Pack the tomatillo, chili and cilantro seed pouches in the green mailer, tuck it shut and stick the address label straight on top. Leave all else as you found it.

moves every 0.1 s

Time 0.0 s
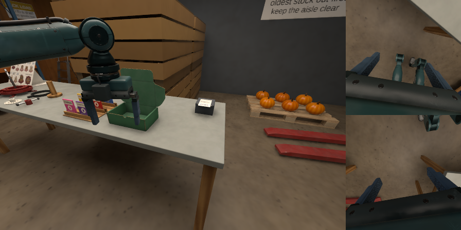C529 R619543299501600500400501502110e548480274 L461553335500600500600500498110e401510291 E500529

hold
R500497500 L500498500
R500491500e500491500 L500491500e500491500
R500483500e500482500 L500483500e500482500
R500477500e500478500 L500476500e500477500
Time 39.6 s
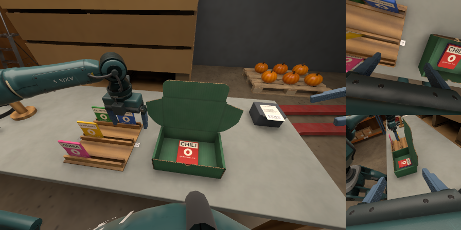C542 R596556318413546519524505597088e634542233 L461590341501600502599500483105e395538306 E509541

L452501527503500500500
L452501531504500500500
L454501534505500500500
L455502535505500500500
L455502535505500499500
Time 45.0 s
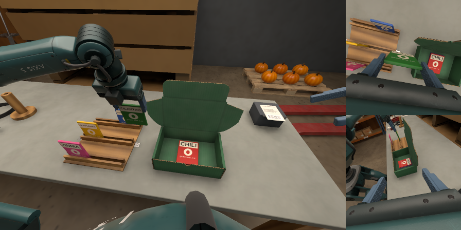C542 R596555318413546519524505597088e634542233 L470571339505594535599501485084e395530305 E509541

L553510487506501499500
L555511490506501498500
L555511491507500498500
L553513493507500499500
L551516494507500499500e554499517
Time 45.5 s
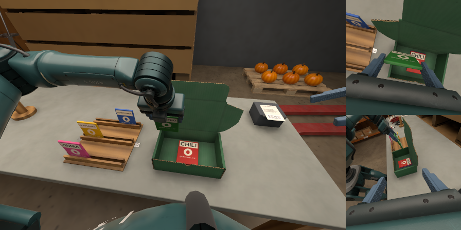C542 R596556318413546519524505597088e634542233 L499577333506589546599501485084e421529319 E509541

L546522497508500498500e547506513
L538525501508501498500e542511508
L528525503506501499500
L519521503505500499500
L510512502503500499500
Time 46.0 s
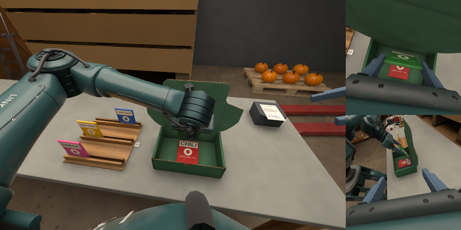C542 R596555318413546519524505597088e634542233 L518589332508582556599500485084e441533323 E509541

L503504501
hold
hold
L500512501
L500524501500501500500
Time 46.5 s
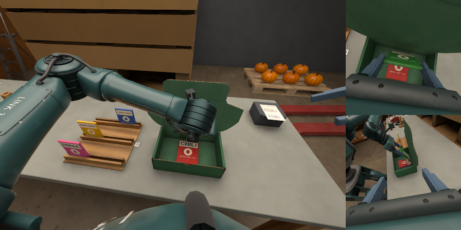C542 R596555318413546519524505597088e634542233 L518593333509582557599500485084e442535323 E509541

L499527497497501501500
L498524491493501501500
L497522484488500501500
L496522478484500502500
L496523479483500503500
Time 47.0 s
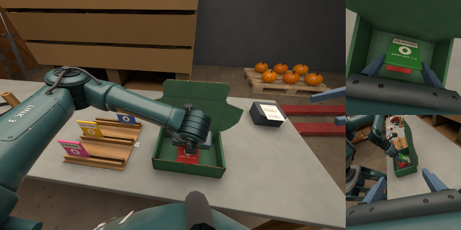C542 R596555318413546519524505597088e634542233 L517605325507591540599500483084e442542323 E509541

L497524480482500503500
L498525484483500503500
L498526488484500503500
L498524491485500502500
L498520494488499502500
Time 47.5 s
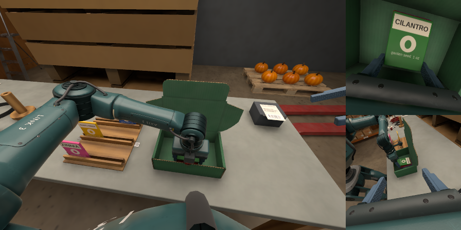C542 R596555318413546519524505597088e634542233 L516618318502599512599500484084e441551323 E509541

L499512497493499501500
hold
hold
L500502500500501500518
hold
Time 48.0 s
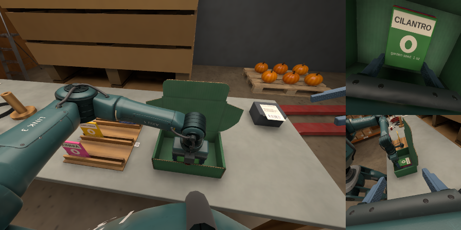C542 R596555318413546519524505597088e634542233 L516620318501600509599501483089e441552323 E509541

L500502500
hold
L500499500
L501485502498499500500
L501469504497499500500
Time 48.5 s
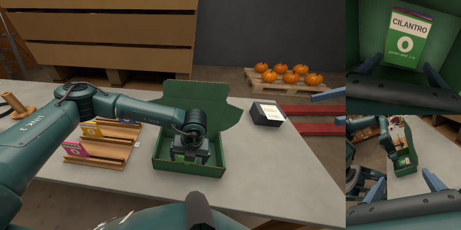C542 R596555318413546519524505597088e634542233 L516616318501600507599501484102e442551323 E509541

L499458505496499500500
L497455505494499499500
L492460505492497498500
L486469505491495498497
L480478505491492497500
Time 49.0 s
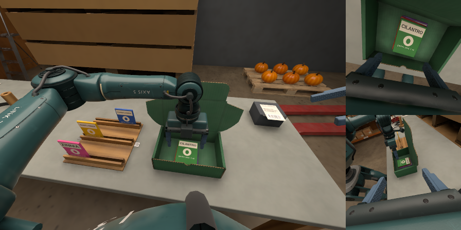C542 R596555318413546519524505597088e634542233 L512596321503600494599496490099e436543323 E509541

L476485504490491495500
L472489504488490494500
L470491504487489494500
L469492505488488495500
L469492505488488495496
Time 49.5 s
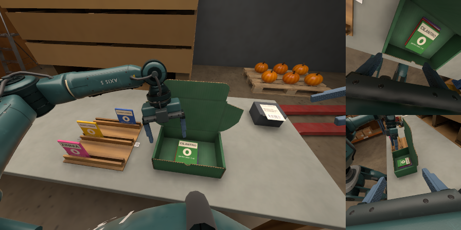C542 R596555318413546519524505597088e634542233 L496590324517595475598486512098e417545318 E509541

L469491505487488494500
L469491505487488494500
L470491505488489494500
L470490505488488494497
L470491506488488494500
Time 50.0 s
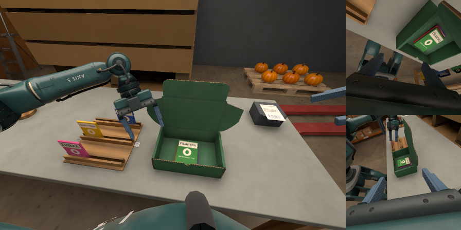C542 R596555318413546519524505597088e634542233 L480585327534585459591481537092e400548309 E509541

L470491506488488494500
L471491507487489494500
R499502501 L473492508487489494497e484499485
R491511508501495501500 L478494511488488494500
R482521515501489502500 L483497513488488494500
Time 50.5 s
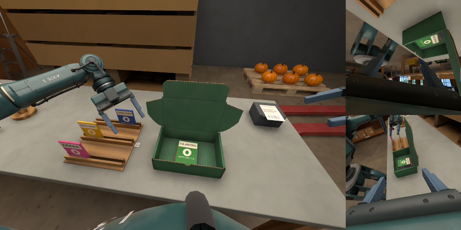C541 R594559320412545515519504598088e634543236 L466581332553569451578483560089e390549301 E509541

R476530521501485503500 L489501518488489494500
R474533524502484504500 L495503522488489494500
R472536525502483504500e481514552 L502506526488488494500
R472536525502483503500 L507508529488488494500
R472535526502486502500 L512512532487488494500
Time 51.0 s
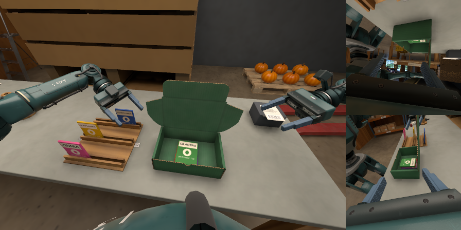C542 R579577333409539488488501599088e626550261 L466583346571550450561491578089e394554304 E509541

R473534526501491502500 L515513533488489494500
R477530522501495501500 L515513530490490495500
R483522517 L513510525492491496500
R491512509 L508505514
L503502505499498499500
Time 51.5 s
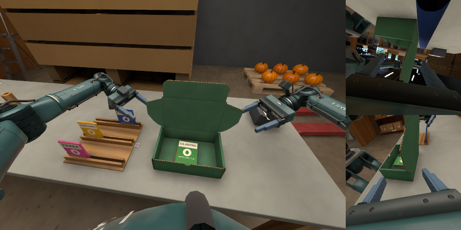C542 R570589342409538483481500598088e614557277 L472588358581538454550500587089e406560311 E509541

hold
L500500500
R500500501
hold
R492500501 L508499499
R477500504 L523499497500500501500
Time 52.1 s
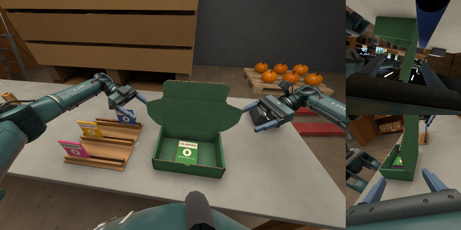C542 R570589342409538483482500598088e614557277 L472588358581537455549500587089e406560311 E509541

R464500506499500500500 L536499495
R457501507 L542499494e511500506
R459501506 L539498493e510499506
R463501504 L533498492
R473500499500502500500 L523499490500498500500
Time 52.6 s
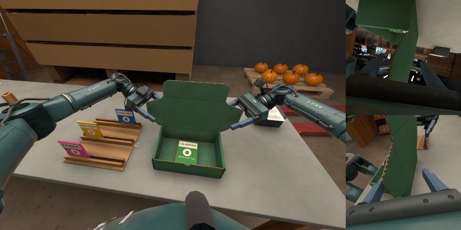C542 R549589346409538482481500598088e610559281 L493588354580538454549500587089e411560314 E509541

R480500492500504501500e510499490 L515500487500495500500
R486500487500509500500 L509500484500491500500
R484500484500514500500 L510500480500486500500
R479500484500517500500 L516500479500483500500
R475501488500519499500 L520502482500482501500
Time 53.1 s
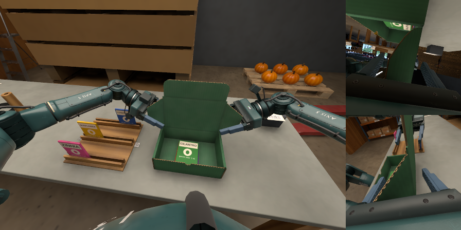C541 R540588340407537500500500600088e619559270 L499587345588538471531500595089e399561306 E509541

R476502496499519499497 L522503490500481501497
R478501505500518500500 L523502499500482500500
R483500511500515500497 L520501506501485500497
R487500513500511500500 L516500509501489500500
R492500510500507500497 L510500507500494500497
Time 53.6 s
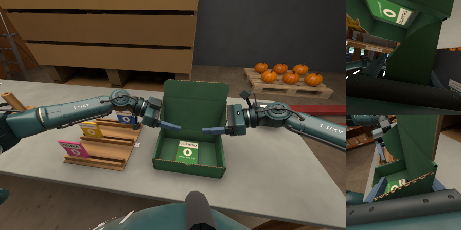C542 R529589342411537527529500596082e622557266 L509587344592538497503500600083e396560304 E509541

hold
R499501499504501499497 L501501499504499499497
R498502494510500498500 L500503494510500499500
R498504491515500498497 L499504490515501498497
R498505489517500498500 L499505488517501498500
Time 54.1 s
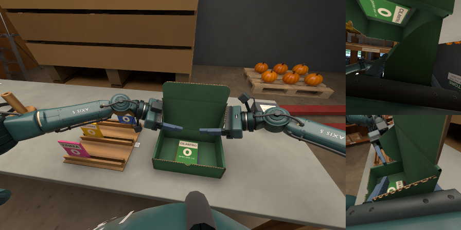C542 R528589341413535534532488594073e623559264 L510588343593536504501487599074e394561302 E509541

R498506489518500497497 L499506488518500498497e491504490
R498506490518500497500 L499507489518500498500e492505490
R498508490518499496497 L499508489518501498497
R498508490518499496500 L499509489518501498500
R498510489517498496497 L499511489518502499497
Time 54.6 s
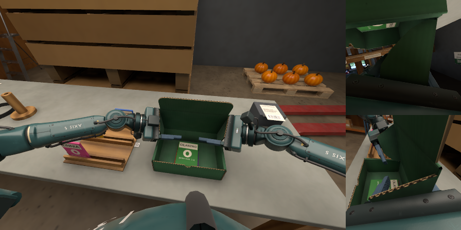C542 R528592336415528544530459586068e625565256 L509591338595528514499459591068e390566296 E509541

R499511489517496495500 L497512490517504500500
R500512490515495495497 L497513490516505501497
R501511492513496495500 L496512492514505501500
R501509494510497496500 L497509494510504501500
L498505498505501501500
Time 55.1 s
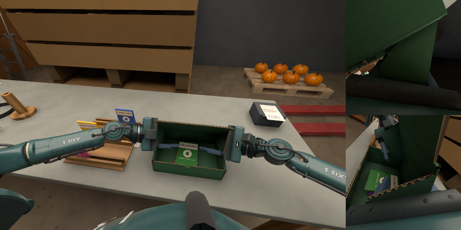C542 R528597330414523545519433571066e624573249 L507596333596524514505433574066e388574289 E509541

hold
hold
hold
hold
L491499499500500500514
L481497497500500500515
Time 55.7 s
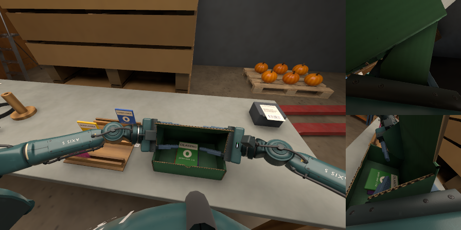C542 R527598330414523545519432571066e624574249 L506597332596524514506432573066e388573289 E509541

L467492495
L460490492500500499507
L455489492
L455488492500500500500
L466487493498499504500
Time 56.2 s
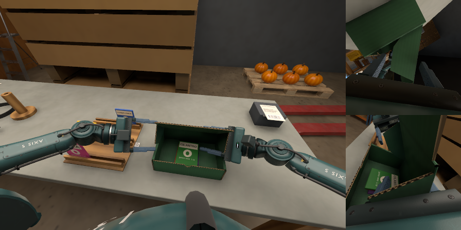C542 R528598330414523545519432571066e624574249 L485592329596524515505432573082e375565273 E509541

L478486495495499508503
L490484496493499512500
L497484497492498515500
L499484498491497516500
L499484498491496516504
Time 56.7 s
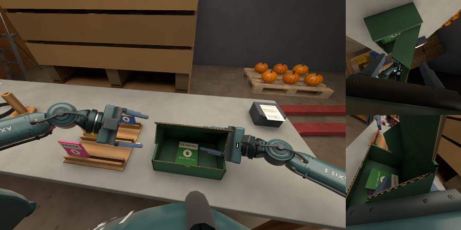C542 R528598330414523545519432571066e624573249 L479583327587547514517444581085e372552273 E509541

L499484498491496516500
L499483498491496516500
L498483498491496516500
L498483497491496516504
L498483497491496517500
